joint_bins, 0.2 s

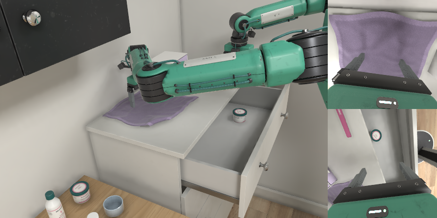R joints 99 -9 -102 74 -78 80 -47, 536 196 1072, 1 -1 -100, -78 -63 0, 100. L joints 66 67 -68 73 79 -85 42, 613 613 989, 4 4 -100, 60 -80 0, 104. Torso joints 722. Camera -498 757 1530, 86 -19 -47, -25 -96 -8

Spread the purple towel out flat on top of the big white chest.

128 128 128 128 128 128 128 232 121 131 129 139 133 128 143 241 128
